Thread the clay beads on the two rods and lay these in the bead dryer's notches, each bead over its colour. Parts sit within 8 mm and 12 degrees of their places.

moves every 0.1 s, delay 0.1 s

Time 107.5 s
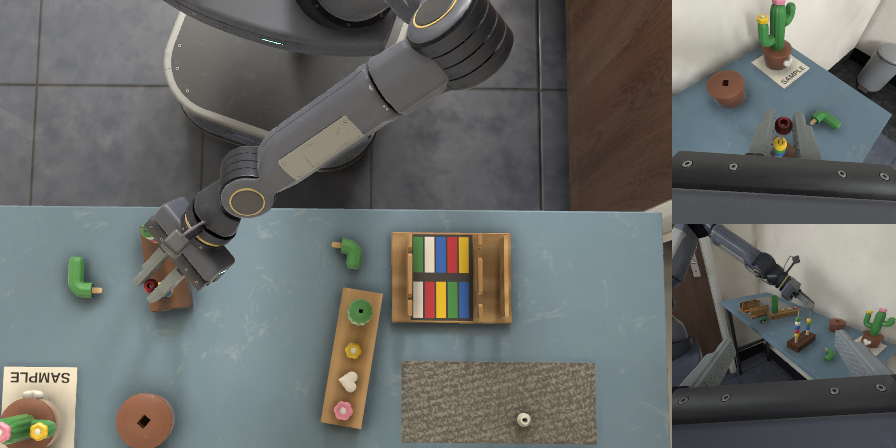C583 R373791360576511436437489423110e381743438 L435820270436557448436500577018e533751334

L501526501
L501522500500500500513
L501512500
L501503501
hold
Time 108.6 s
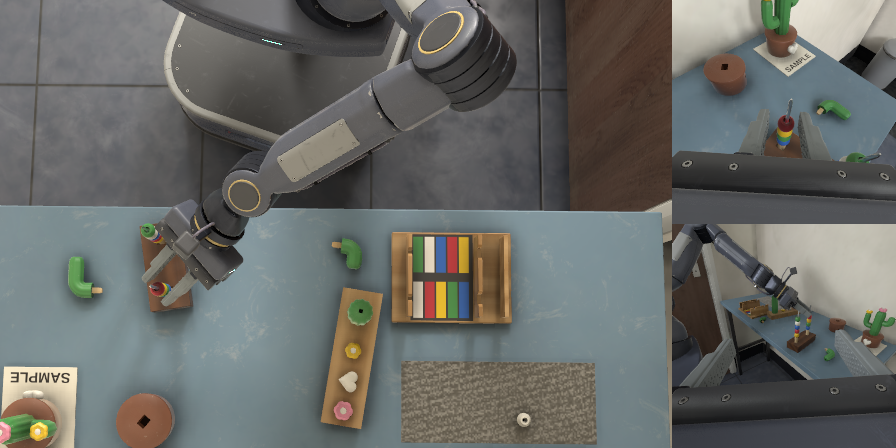C583 R373791360576511436437489423110e381743438 L438827270438557446434500575031e535754331

L550481493500492500500
L553486490501492499500e513484533
L552491487501492499500e519495522
L554494485501492500500
L555498485501492500500
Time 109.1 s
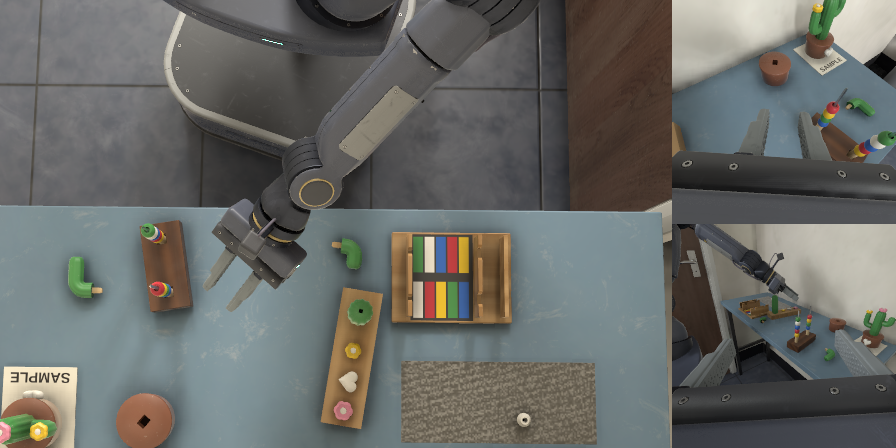C583 R372791360576511436437489423110e381743438 L463818266446558439425500566031e543744348

L553500484500492499500
L553502483500492499500
L552504483500492500500
L554506483501492500500
L552507483501492500500
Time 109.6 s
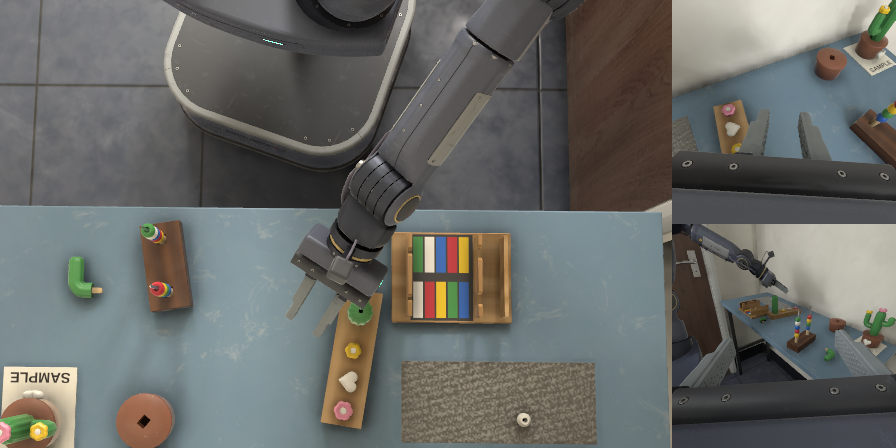C583 R373791360576511436437489423110e381743438 L491819257456559432416500554031e558749353

L552509483500492499500
L551511483500492499500
L550512483501492500500
L550513482501492500500
L549514482500492500500
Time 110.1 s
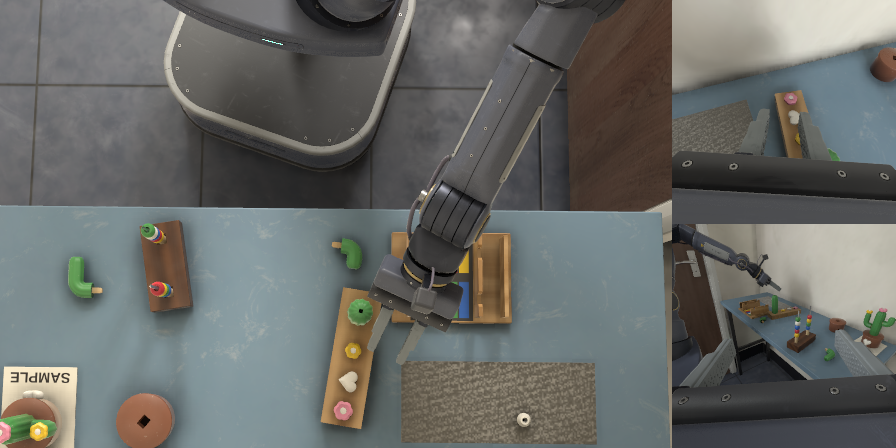C583 R373791360576511436437489423110e381743438 L518824247467560427409500541031e570757353

L549515482500492499500
L548517483501492499500
L548518483501492500500
L547520482500492500500
L545521482500492500500
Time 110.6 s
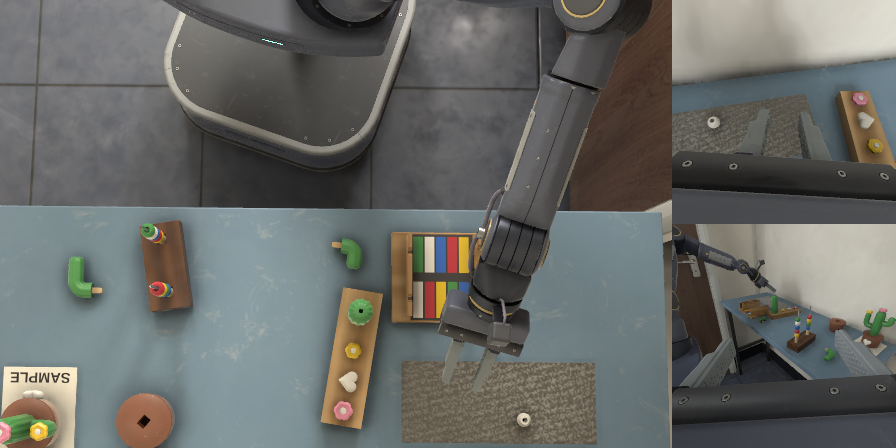C583 R373791360576511436437489423110e381743438 L544833237478562424404499527031e578769351

L544523482501492500500
L542524483501492499500e504521486
L532523486500493499500
L519518489500495500500
L510510494500497500500
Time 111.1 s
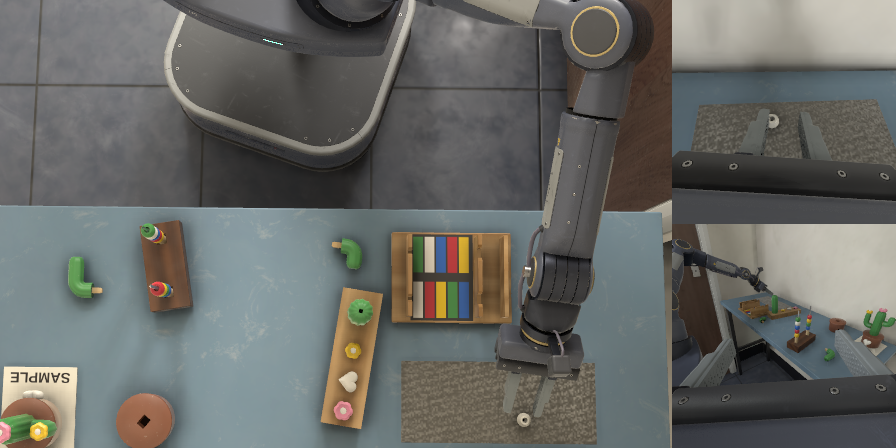C583 R373791360576511436437489423110e381743438 L566846227489563423401500514031e582781344

hold
hold
hold
hold
hold
hold
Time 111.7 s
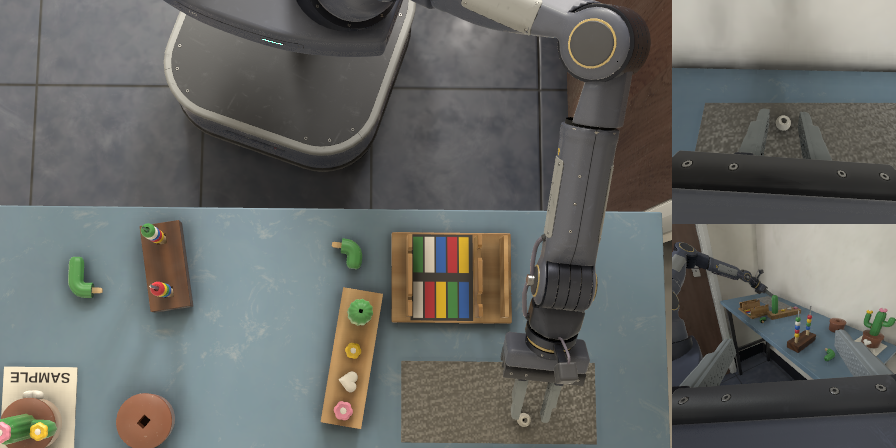C583 R373791360576511436437489423110e381743438 L568849225491563423401500511031e582783343

L499499501
hold
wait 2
L500506497
L500514493
L499517492
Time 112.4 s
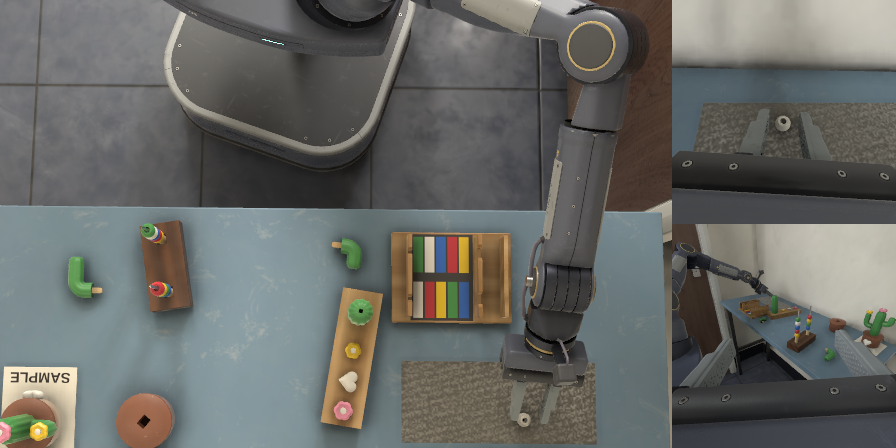C583 R373791360576511436437489423110e381743438 L568851224491563423401500512031e582784342

L499513494
L500509497
L501506498
hold
hold
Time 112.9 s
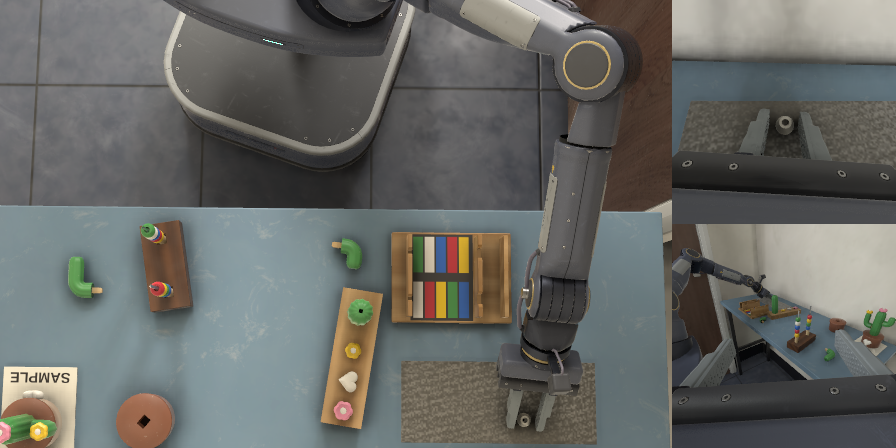C583 R373791360576511436437489423110e381743438 L568857221491563423401500512031e582789338

L500498501499500500484
hold
L500499501
hold
hold
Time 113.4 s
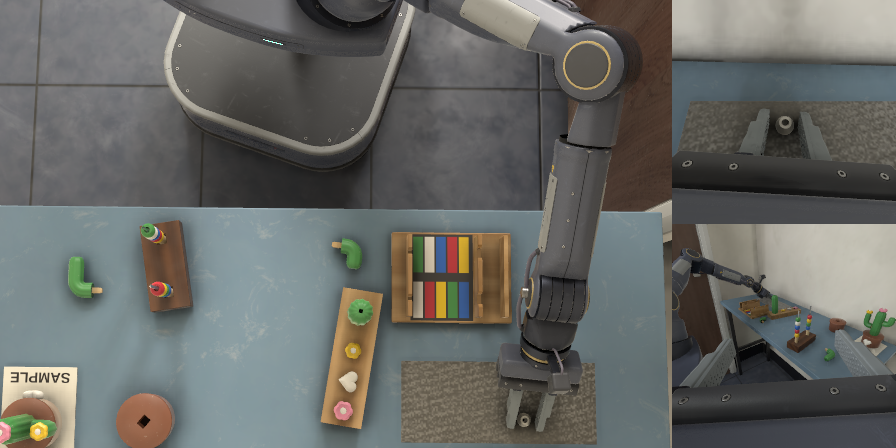C583 R373791360576511436437489423110e381743438 L568857221491562422401500511025e582790338

hold
L499497501
L496487502500502500496
L491474504500503500500
L481465508500505500500
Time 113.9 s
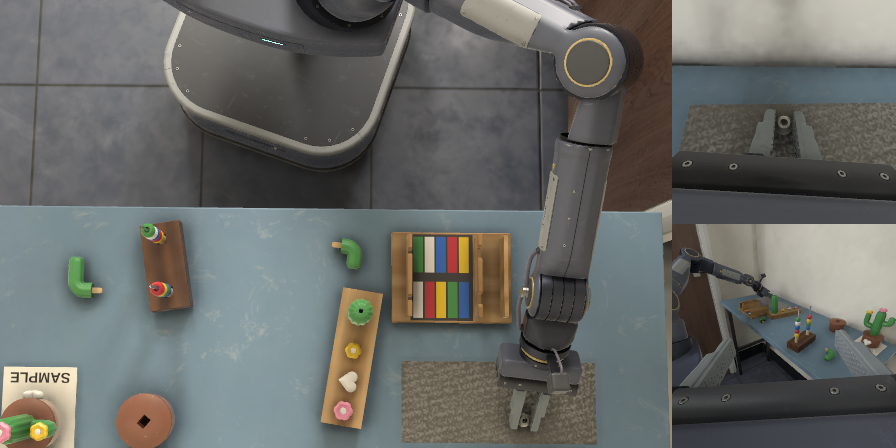C583 R373791360576511436437489423110e381743438 L567854221489562423401500513018e582789339

L470462511500506500500
L461465514500506500500
L456468515500507500500
L454473516500507500500
L452476517500507500500
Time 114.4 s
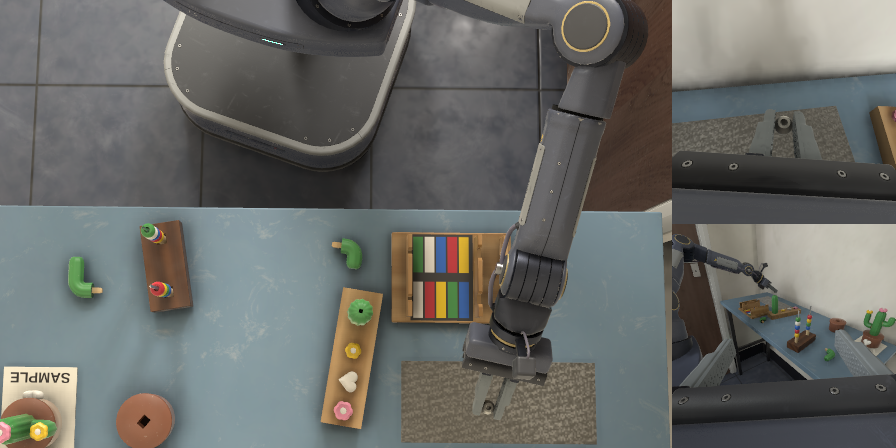C583 R373791360576511436437489423110e381743438 L548836228481562424403500524018e579776344

L451478518500506500500
L450480518500506500500
L451482517500507500500e481477502
L450483517500507500500e481480502
L450485518500507500500e481482501
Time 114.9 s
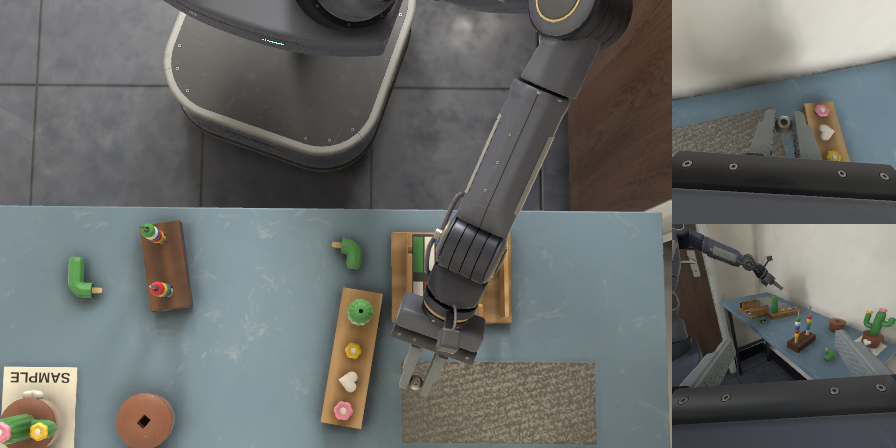C583 R373791360576511436437489423110e381743438 L522825237473562427406500535018e569762346

L449486518500507500500
L449486518500507500500
L449487518500506500500
L449488519501506500500
L448488519501507501500
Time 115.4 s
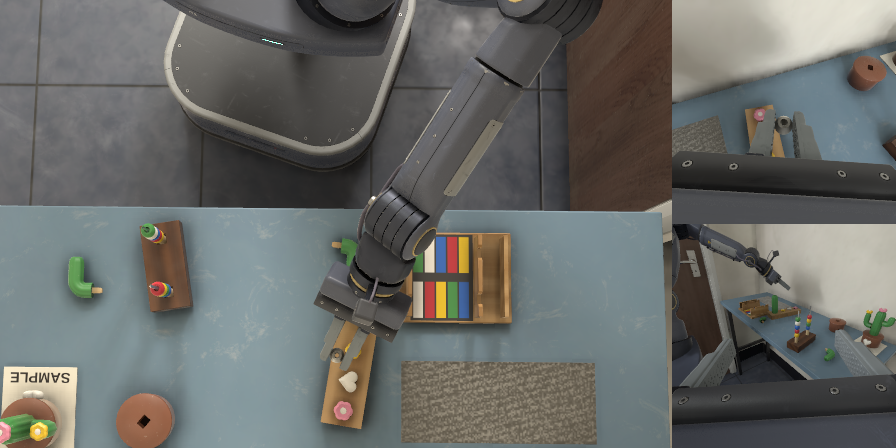C583 R373791360576511436437489423110e381743438 L495818247464562430411501546018e559753347

L450489518500507501500
L450490518500507500500
L449491519500507500500
L448491519500506500500
L448492519500506500500
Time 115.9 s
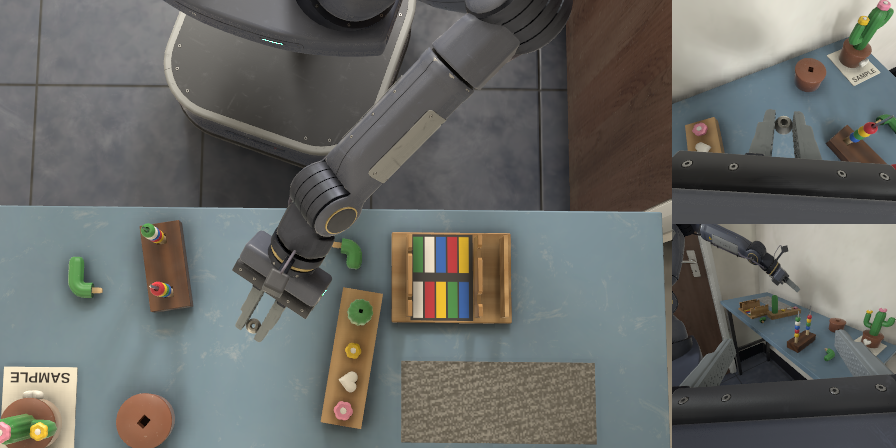C583 R373791360576511436437489423110e381743438 L468813257456563436418500557018e549749344

L448492518500507500500
L450494518500507500500
L451495518499506501500
L458497516499505501500
L470499511500504500500
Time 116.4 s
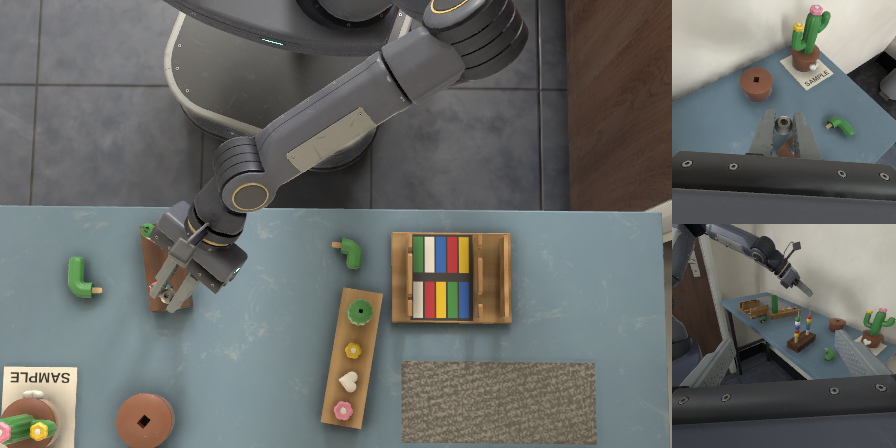C583 R373791360576511436437489423110e381743438 L440810266449562441425500566018e537750337

L485499506
hold
L501499501
hold
L501500501
L503505503
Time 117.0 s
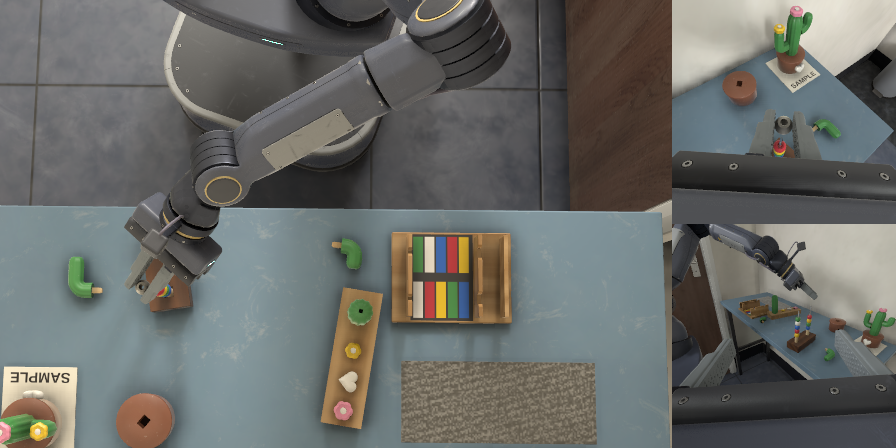C583 R373791360576511436437489423110e381743438 L434810269447563443426500568018e533751334

L504511504
L503512503
L501510502
L501508501
L501507501
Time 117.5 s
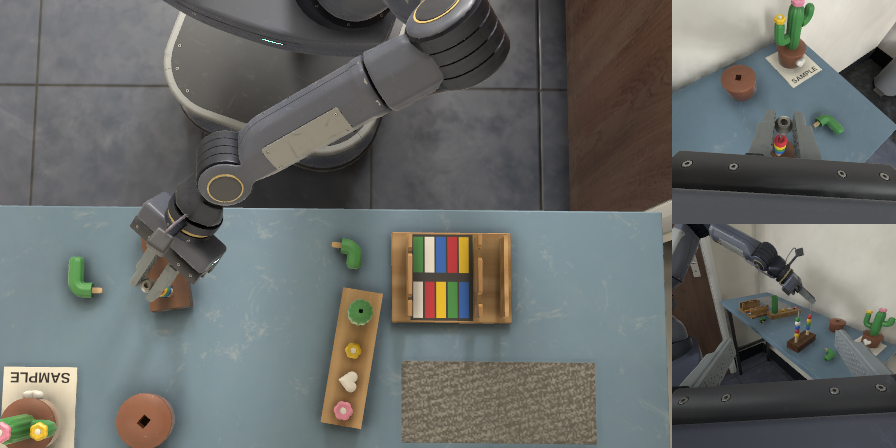C583 R373791360576511436437489423110e381743438 L435815270447563443426500568018e533751334

L501508501
L501511501
L501515500
L501518500
L501516501
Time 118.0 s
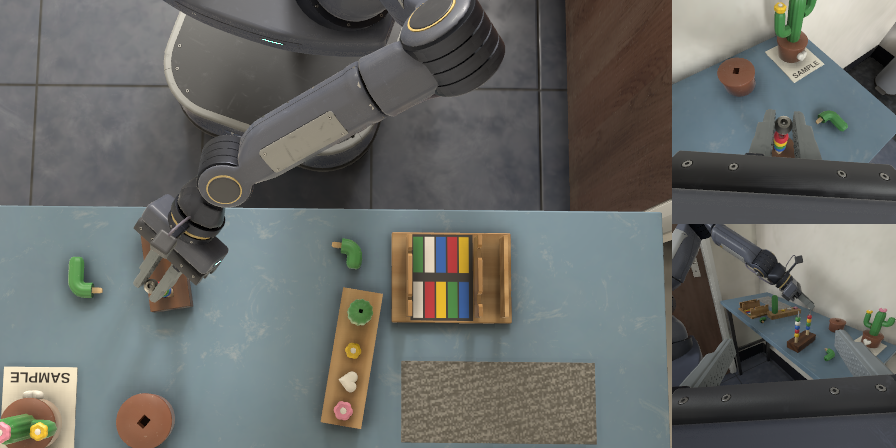C583 R373791360576511436437489423110e381743438 L435821270447563443426500568018e531752332

L501513501500500500513
L501507501
L501502501
hold
hold
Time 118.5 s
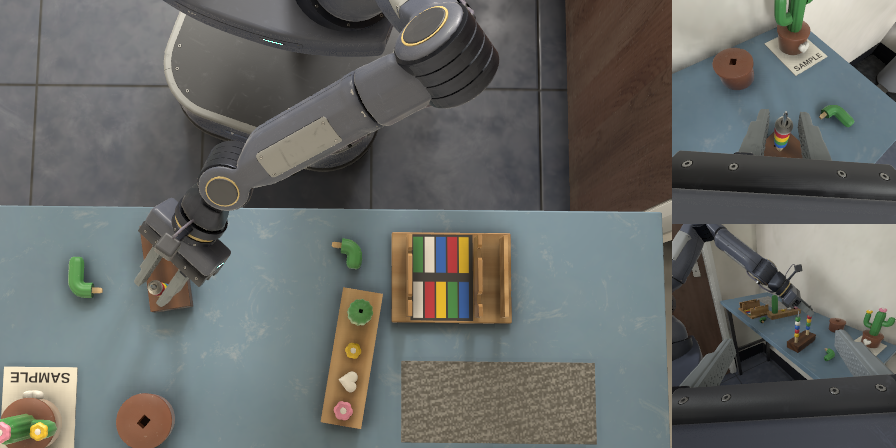C583 R373791360576511436437489423110e381743438 L435827270447563443426500568031e530754330

hold
hold
L501499500
L502500500
L502500500
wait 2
L501496500494501505500e512509494
L501494500489503509500e523518489
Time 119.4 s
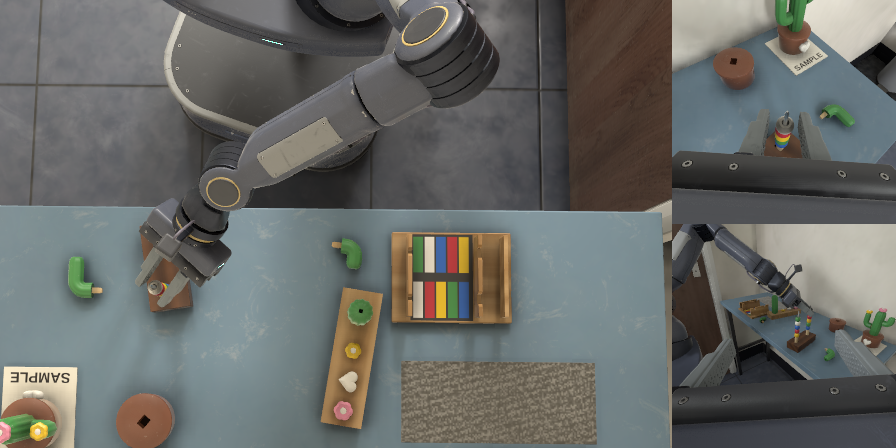C583 R373791360576511436437489423110e381743438 L435827269447563443426500568031e530754330

L501493501488504512500e530529483
L500491501487505514500
L500489500486505514500
L500489500486504514500
L499490501487504514500
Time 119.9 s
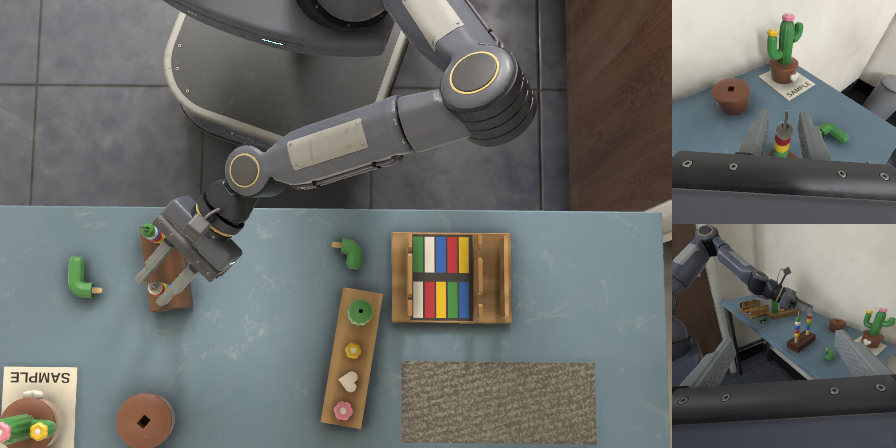C583 R373791360576511436437489423110e381743438 L435824269433537436431500573031e545770321

L500491500488504513500
L500493500490503511500
L499495501492503509500
L500496500494502506500
L500497500496501504500
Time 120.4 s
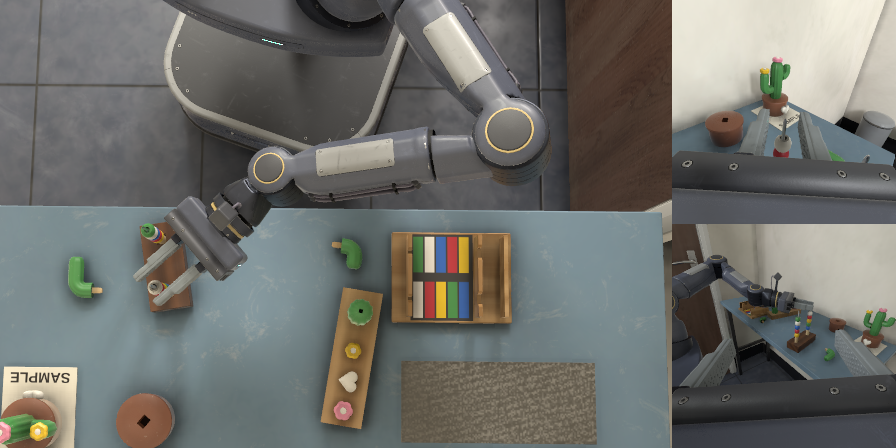C583 R373791360576511436437489423110e381743438 L435820269424510436436500577031e555797314

hold
L500499501
hold
L501499501500500500469
hold
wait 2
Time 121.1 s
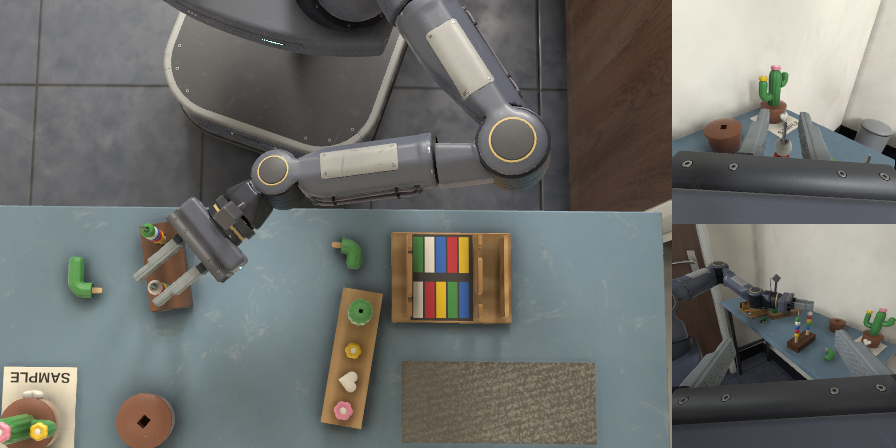C583 R373791360576511436437489423110e381743438 L435819269423505437437500577031e557802313

hold
hold
hold
hold
L500497501
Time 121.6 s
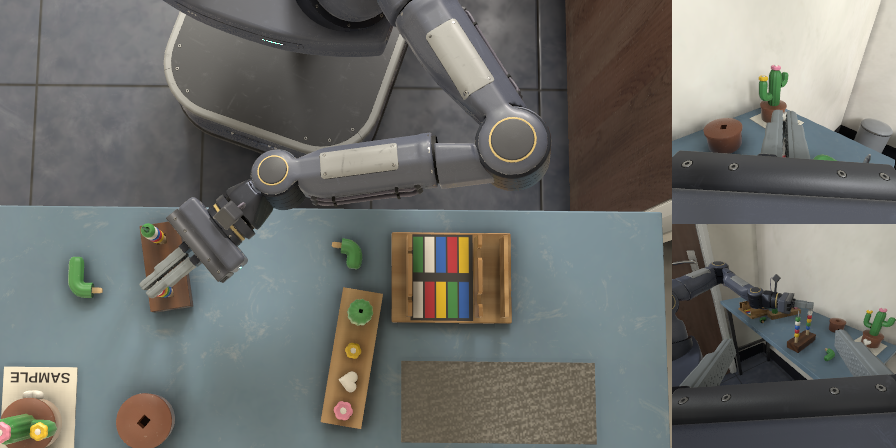C583 R373791360576511436437489423110e381743438 L435819269423505437437500577003e557802313

L500494501
L501490501
L501487501
L500484501
L500481501
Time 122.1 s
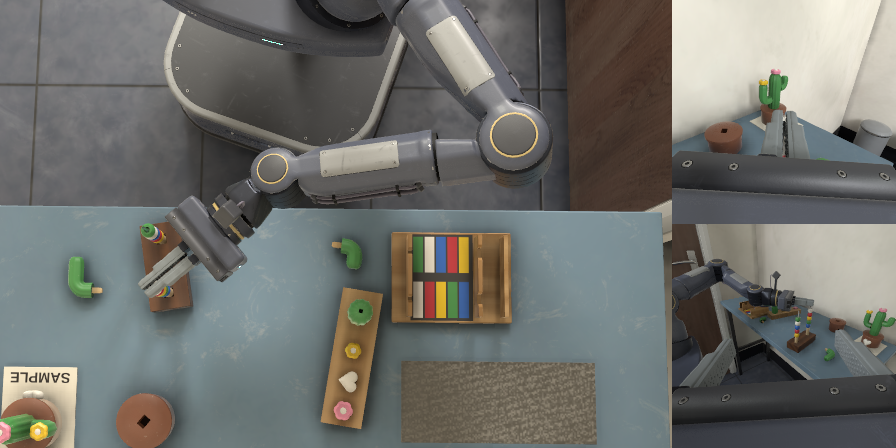C583 R373791360576511436437489423110e381743438 L435816269423505437437500577003e557798314

L507481502501501497500
L519483506503504491500
L530485510505506486500
L536488511505507484500
L539491510505506484500
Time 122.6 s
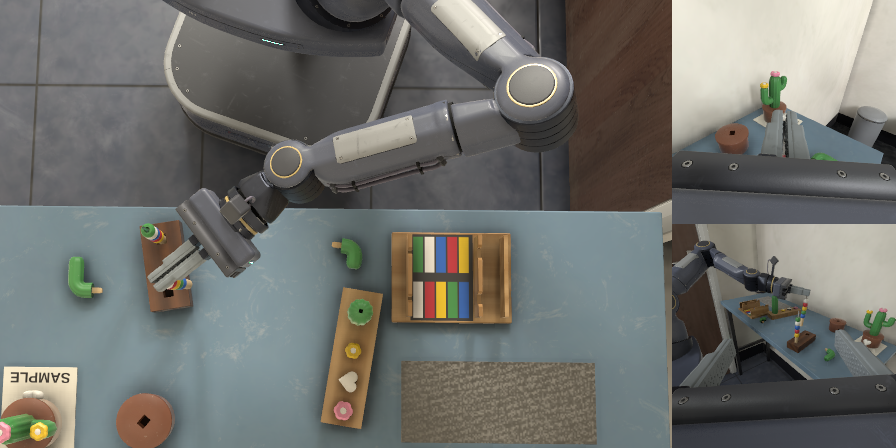C583 R373791360576511436437489423110e381743438 L442807271421517441441504580003e561776326

L541493508505506483500
L542495507504506482500
L543496506504506482500
L543497505503505482500e485472538
L544498503503505482500
